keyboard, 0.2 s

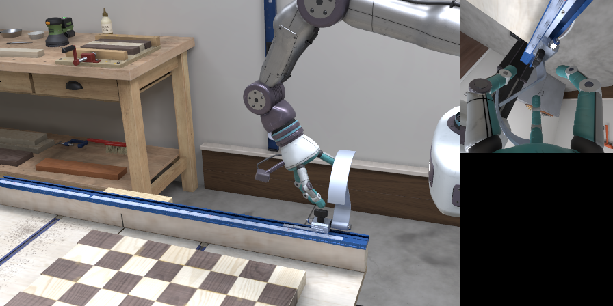R 159 534 983, 48 83 -29, 38 10 92, 64, tips 0 -39 123, 34 19 123, -33 19 123. Camera 675, -2 41 91, 100 5 0

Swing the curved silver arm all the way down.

> a8 f4 s9 i7 e8 l1
